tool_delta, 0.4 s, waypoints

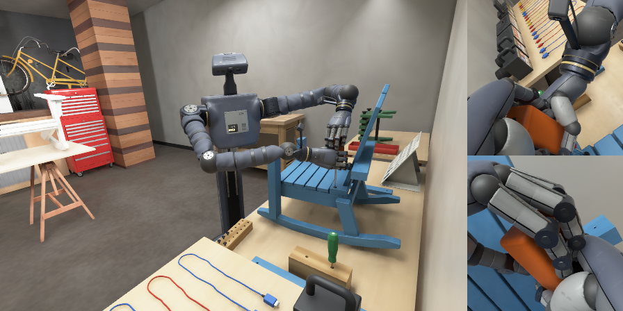R 411 307 881, 81 27 52, 54 0 -84, 0, tips 20 46 116, 24 58 118, 5 58 126, -13 89 122, -28 99 105. L 373 261 872, -3 100 -4, 63 5 77, 34, tips -2 -26 121, 23 -70 125, 7 -80 126, -11 -86 121, -27 -71 110. Base. Camera 664, -2 30 95, 100 7 0

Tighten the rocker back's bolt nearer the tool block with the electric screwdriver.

R499501493498498499504t500495501i501505502m500505500r500504499l500501499 L494503500500499495485t521471491i497517495m497514496r499505500l500500500 B500500500
